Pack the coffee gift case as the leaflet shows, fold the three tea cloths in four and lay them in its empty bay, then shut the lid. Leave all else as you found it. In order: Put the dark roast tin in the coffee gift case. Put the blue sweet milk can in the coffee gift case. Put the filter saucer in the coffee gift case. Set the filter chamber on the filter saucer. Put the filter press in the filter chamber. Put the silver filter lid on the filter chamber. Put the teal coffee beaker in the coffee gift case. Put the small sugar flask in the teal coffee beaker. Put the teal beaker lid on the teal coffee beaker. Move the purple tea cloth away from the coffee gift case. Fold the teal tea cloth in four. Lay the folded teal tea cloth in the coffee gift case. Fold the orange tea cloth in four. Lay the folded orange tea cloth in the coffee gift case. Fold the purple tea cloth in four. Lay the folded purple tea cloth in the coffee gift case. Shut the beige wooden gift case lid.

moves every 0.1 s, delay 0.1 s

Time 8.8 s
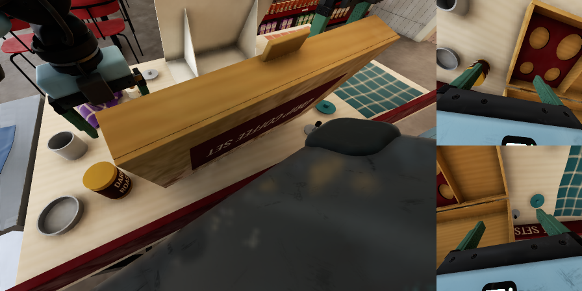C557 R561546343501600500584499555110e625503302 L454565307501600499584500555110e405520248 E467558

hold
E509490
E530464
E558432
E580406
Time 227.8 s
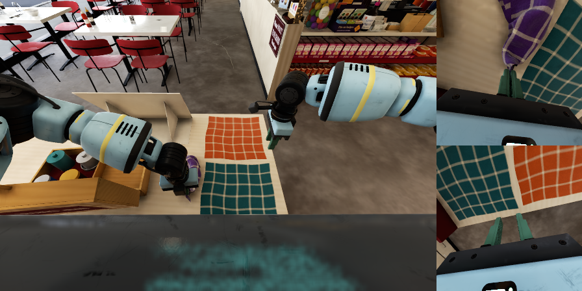C551 R550612343500600500502500600031e611540299 L473643307500600500599500513002e409545307 E500552

L503515494
L502511496
L501508498
L500504499
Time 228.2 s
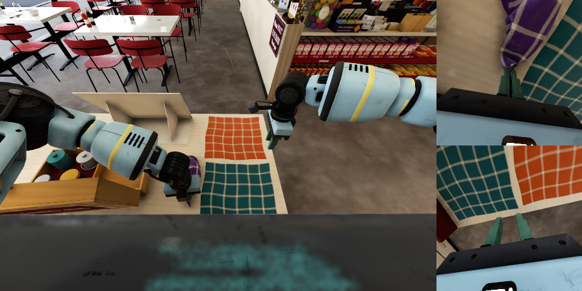C551 R550612343500600499502501600031e611540299 L474648305500600500599500513002e411549307 E500552

L500501499
hold
hold
hold
R500502500 L500500500500500500528
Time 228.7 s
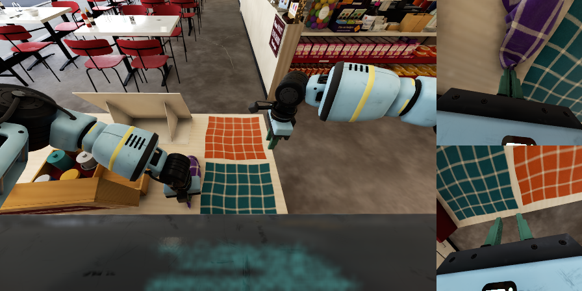C551 R550612343500600499502501600031e611540299 L474649305500600500599500513002e411549307 E500552

R501505500 L500499500
R502508501 L501496501
R503510501 L501492501
R503513501 L502488502
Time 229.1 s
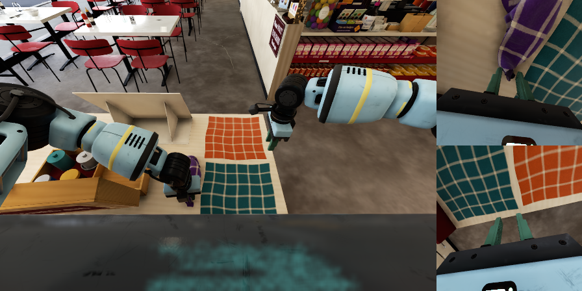C551 R550615343500600499502501600031e611542299 L474647305500600500599500513030e411548307 E500552

R503515502 L503484502500498500500
R504518502500499500500 L504482503500492500500
R504520502 L504482505500487499500
R505521502 L506484509500484499500
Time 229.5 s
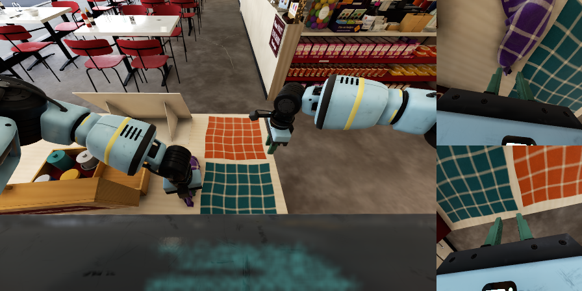C551 R552623344500600499501501600031e611546299 L476639307500600500597500523030e410544307 E500552

R504520502 L507487512499483500500
R504520502 L509490515500483500500e508494503
R505521503501499500500 L509493517500483500500
R504519502 L509494517500484500500
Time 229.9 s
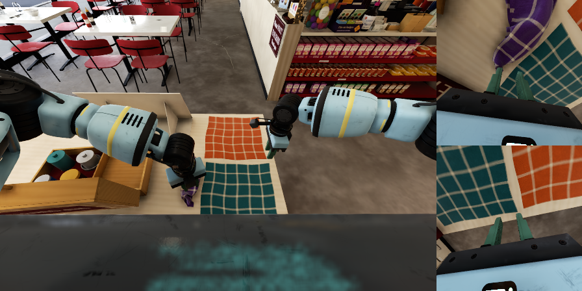C551 R554632345500600500500500600031e611551299 L479635313500600500588500548030e412542308 E500552

R503516502e497505501 L509494517500484500500
R503513502e497503502 L509494517500483500500
R503511501 L509494517500483499500
R502509500 L509495517500484499500
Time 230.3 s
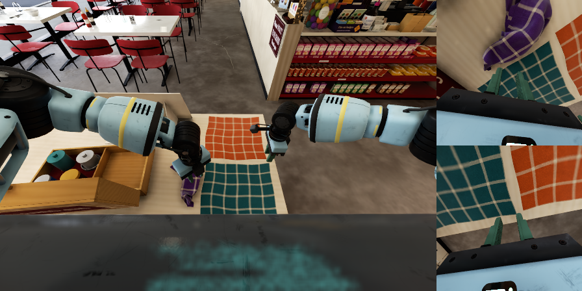C551 R555638345500600500500500600031e610553299 L483632320500600499573500568030e415542309 E500552

R501505501 L509495518501484500500
L508498517500483500500
L508500518500483500500
L508503518500484500500
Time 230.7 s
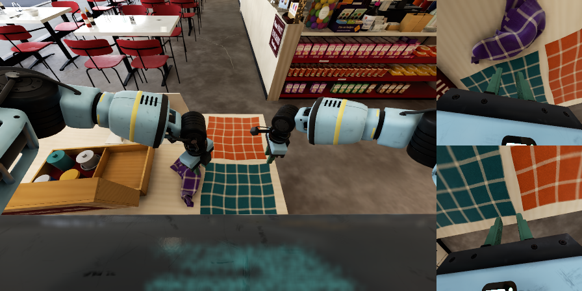C551 R555640345500600500500500600031e610554299 L487631328500600500554500584030e419543310 E500552

L507507517500484500500
L507509517501484500500
L507509517501483499500
L507509517500483499500
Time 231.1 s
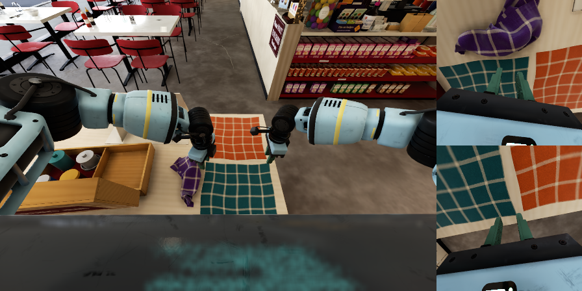C551 R555640345500600500500500600031e610554299 L490634336500600500531500595030e424547311 E500552

L506509516500484500500
L506509516501485500500
L505509514501486500500e513505501
L504506511500488500500
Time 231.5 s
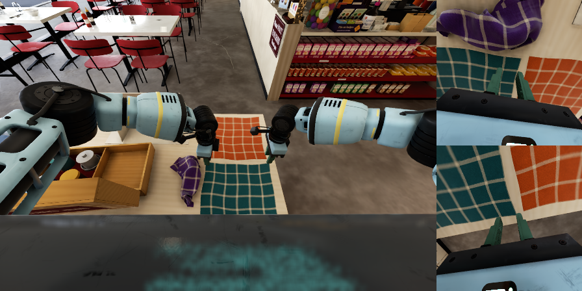C551 R555640345500600500500500600031e610554299 L493639343500600500508500600030e430551311 E500552

L503504508500492500500
L502503504500496500500
hold
hold
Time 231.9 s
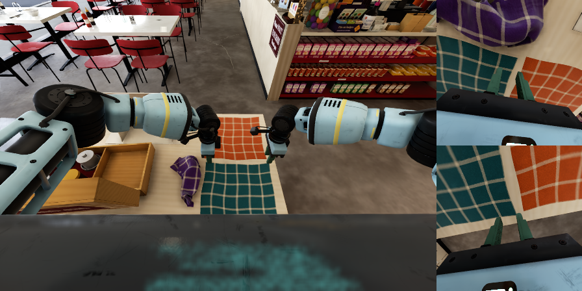C551 R555640345500600500500500600031e610554300 L494640345500600500500500600030e432552312 E500552

hold
R501502500500500500495 L499502501500500500496
R501504500 L499504501
R502506500 L499506501
R502506501 L499508502
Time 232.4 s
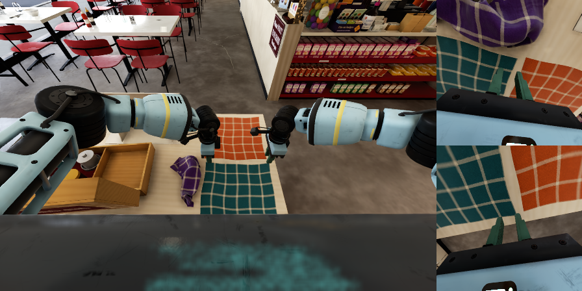C551 R556641345500600500500500600026e610555299 L493641345500600500500500600026e433553311 E500552

R502508501 L499511503
R503511501 L498513503
R504513501 L498515503
R503513501 L498516503
